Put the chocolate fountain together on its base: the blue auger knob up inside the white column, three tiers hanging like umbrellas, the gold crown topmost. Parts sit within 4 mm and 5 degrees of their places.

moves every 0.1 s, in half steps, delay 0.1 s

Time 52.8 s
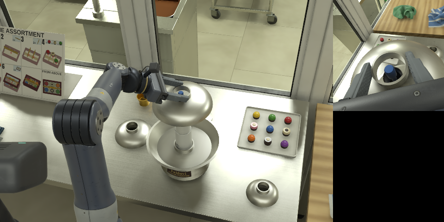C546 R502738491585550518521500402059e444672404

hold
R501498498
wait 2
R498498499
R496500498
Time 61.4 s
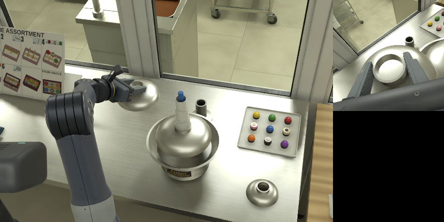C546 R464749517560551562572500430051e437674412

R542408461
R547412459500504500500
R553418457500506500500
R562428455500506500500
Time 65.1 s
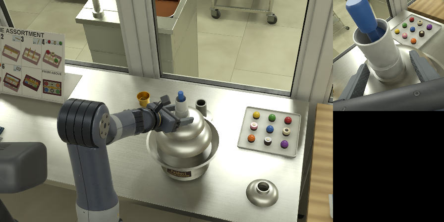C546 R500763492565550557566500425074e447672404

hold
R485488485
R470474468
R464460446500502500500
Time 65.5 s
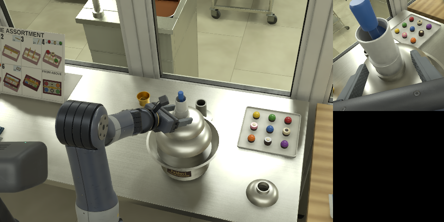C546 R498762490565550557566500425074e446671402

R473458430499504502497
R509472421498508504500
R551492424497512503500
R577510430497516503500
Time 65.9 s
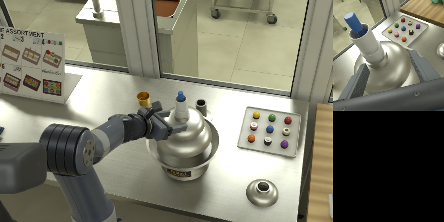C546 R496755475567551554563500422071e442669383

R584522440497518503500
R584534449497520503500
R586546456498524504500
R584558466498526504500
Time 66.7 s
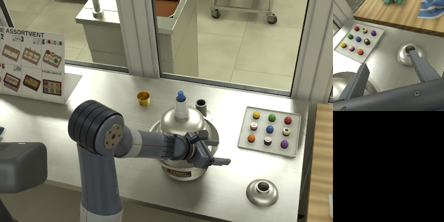C546 R531775457577557527533500406071e454672400

R570578488498520504500
R569578490498516504500
R568576492498512504500
R564572492500508504500
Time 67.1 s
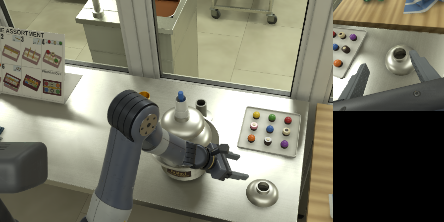C546 R547793454579559516520500402071e472681416

R560570492500506504500
R548556494
R532536496499502502500
R516518498
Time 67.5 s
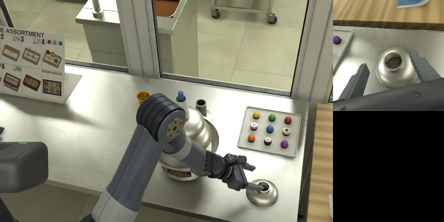C546 R559806453578561513516500401071e486692423

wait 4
R498498499
hold
R498498499
hold
hold
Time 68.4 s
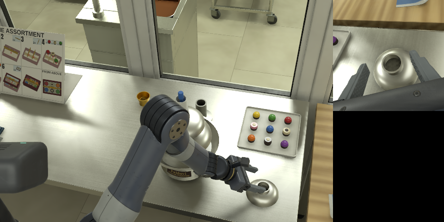C546 R560808453578562512516500401071e489694424

R506514500
R514528502
R521538502
R521540502500500500486
R519536501
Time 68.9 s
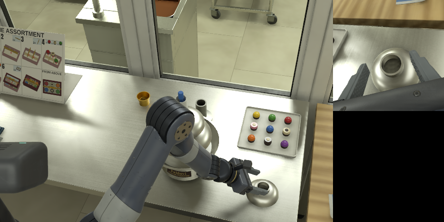C546 R563813453578562512516500401071e493698426

R514524502
R506512500
hold
hold
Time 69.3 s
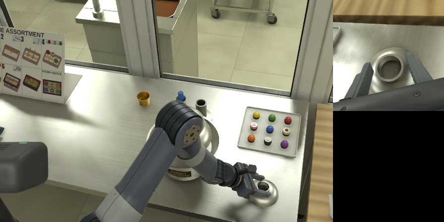C546 R567819453578562512516500401057e497703428

R498500499500500500478
hold
hold
hold
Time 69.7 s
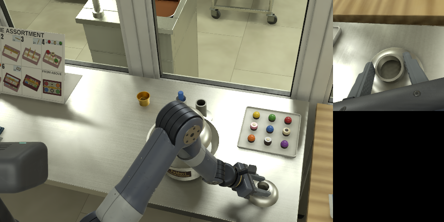C546 R567819453578562512516500401046e497704428

hold
hold
R497472501500500500490
R493444501
R482422508
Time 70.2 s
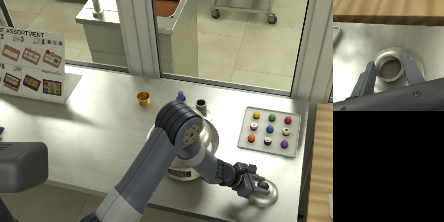C546 R566817453578562512516500401044e496702427

R468410515500502500500
R457406519
R454410522501504498500
R451408523
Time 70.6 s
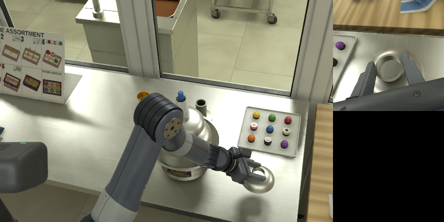C546 R560799456578562511515500401044e483689421

R450410522500502500500
R450410520499502502500
R452408521500504500500
R451408523500504500500
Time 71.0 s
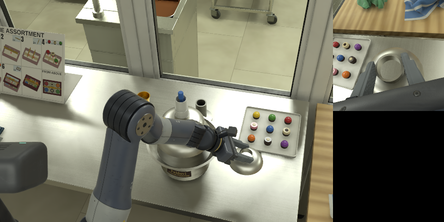C546 R550779461578562510513500401044e468679414

R451410523
R452410521500502500500
R454412522
R454410522500502500500
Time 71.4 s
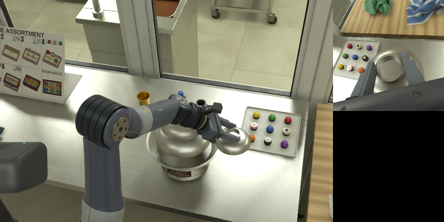C546 R539759466578562508511500401044e456673404

R454408522500504500500
R451410523
R450414527
R445420533500502500500
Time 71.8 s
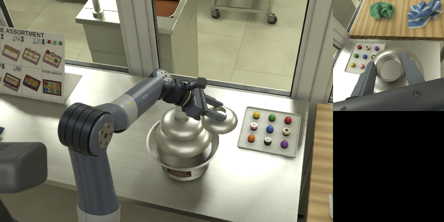C546 R529739472578562507509500400044e448670397

R438430539
R428450548500504500500
R425472555
R431502556501504498500
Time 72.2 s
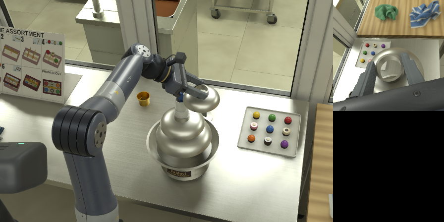C546 R515724480578562505507500400044e446670398

R439528548501504498500
R461548531500502500500
R480560516
R494558504
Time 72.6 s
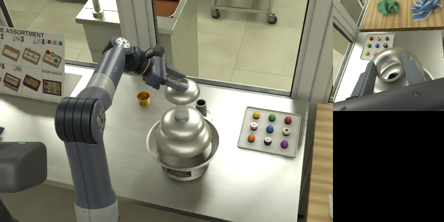C546 R502729490579561503504500400044e445672407

R498544499
R499524497
R501508498
hold
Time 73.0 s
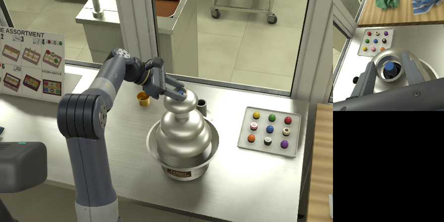C546 R501739491579561503504500400044e445673410

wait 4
R501500498
hold
hold
hold
R501516498
R501532498
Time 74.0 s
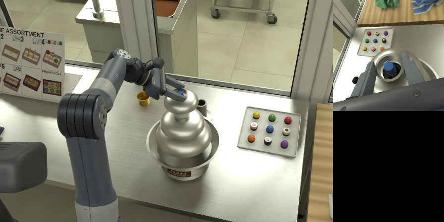C546 R501739491579562503504500400044e445673410

R500540500
R500538500
R501536498
R501532498
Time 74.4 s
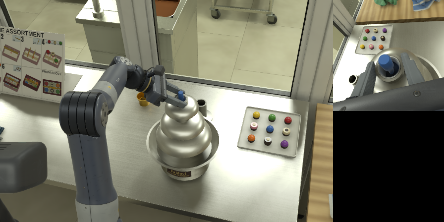C546 R501747491579562503504500400044e445674413

R501520498
R500506500500500500523
hold
hold
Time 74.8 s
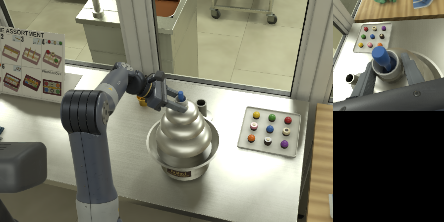C546 R501751491579561503504500400046e445675415

hold
hold
hold
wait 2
R477482497
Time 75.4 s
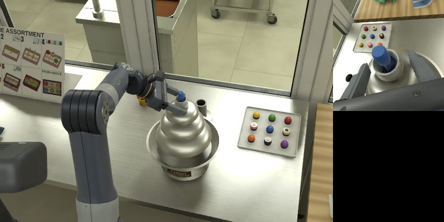C546 R501752491579562503504500400067e445675415

R452464500
R428460511500498500500
R418472526499494502517
R425504551501488503500
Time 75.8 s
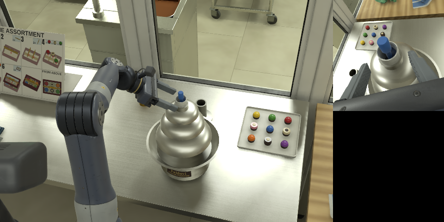C546 R492746492579562504505500400067e442674413

R437538573501484503500
R450558583499482502500
R456566585499480502500
R463568582501480503500
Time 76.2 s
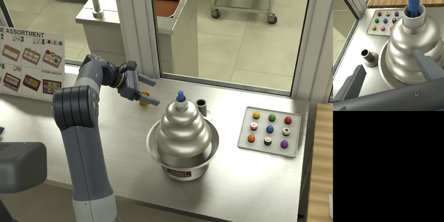C546 R477752507577563512516500401084e438679423

R466570581501480503500
R470572583499480502500
R470572581499480502500
R472574582501478503500
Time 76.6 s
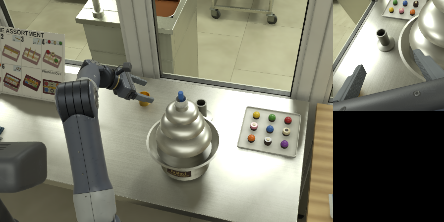C546 R469767525574564523530499405084e435688438

R473574580501478503500
R472576582501480503500
R473574580501482503500
R476574579499482502500
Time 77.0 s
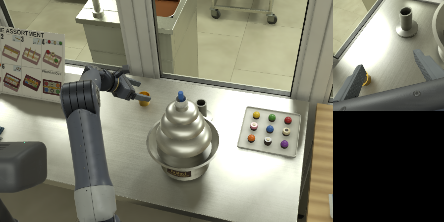C546 R463784543568565533544500410084e432701452

R475576581499484502500
R477572577501486503500
R476570572501488503500
R482554558499490502500
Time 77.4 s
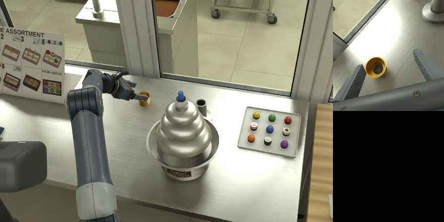C546 R457801561563566540554500416084e430720464

R487538540
R495518522502496501500
hold
hold
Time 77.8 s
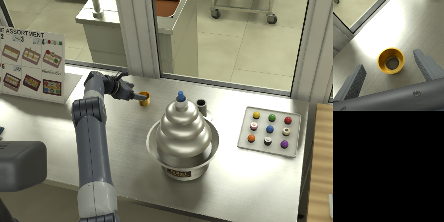C546 R454810570561567543558500418084e429734469

hold
R509512504
R516528509
R521540511
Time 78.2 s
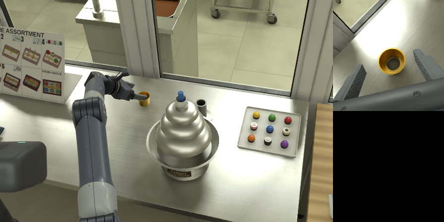C546 R455811571560567543558500419084e429735469

R523540512500500500486
R520534510
R514524508
R507510503
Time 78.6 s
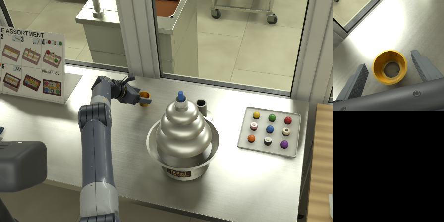C546 R459820573560567543558500419071e431744472

hold
R501498498
R501498498500500500478
hold
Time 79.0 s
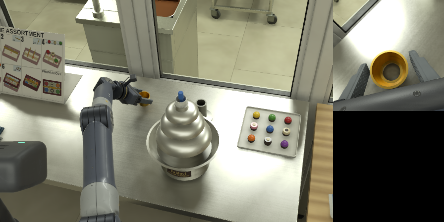C546 R460821574560567543558500419070e432746472

hold
hold
hold
hold
R502472496500500500490
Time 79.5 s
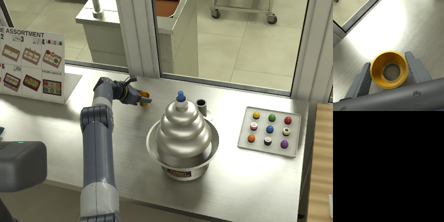C546 R460821574560567543558500419057e432746472

R504442491
R514418471
R525410452
R532406440
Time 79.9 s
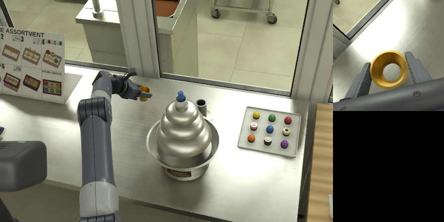C546 R462809570560567543558500419057e433735470

R531412435
R535412432
R535414432
R535414432
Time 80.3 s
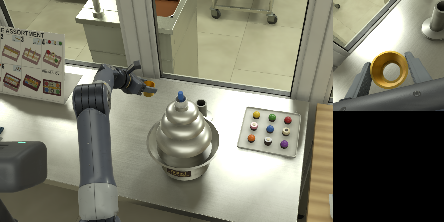C546 R469789556560567543558500419057e437710459

R535414432
R535414432500502500500
R533414431
R535412432
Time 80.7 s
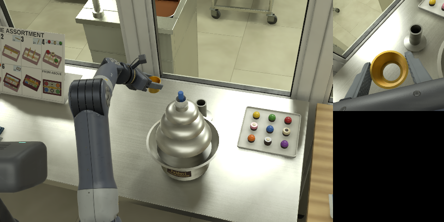C546 R477771542560567543558500419057e441693444

R535412432
R535414432
R535416432
R535416432
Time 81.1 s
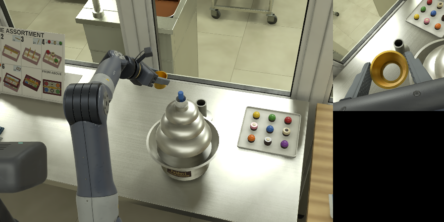C546 R484752527560567543558500418057e443680426

R535416432
R536418430
R537422427
R541432422
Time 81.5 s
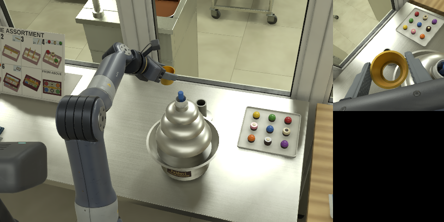C546 R492734512560567543558500418057e445673408

R543450418
R539488427
R529528445
R518548468
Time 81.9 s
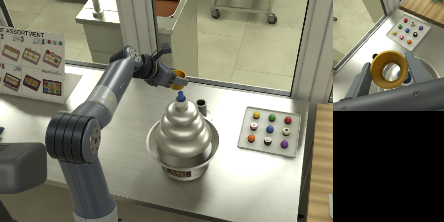C546 R500728496560567543558500418057e444669392

R507548488
R501530498
hold
hold
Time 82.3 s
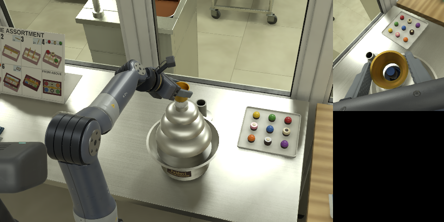C546 R501736493561567543558500418057e444669390

hold
R500510500
R500520500
R500524500
R499520497
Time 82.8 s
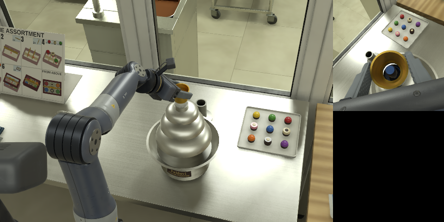C546 R501738493561567543558500418057e444669391

R499512497
R500504500500500500523
hold
hold
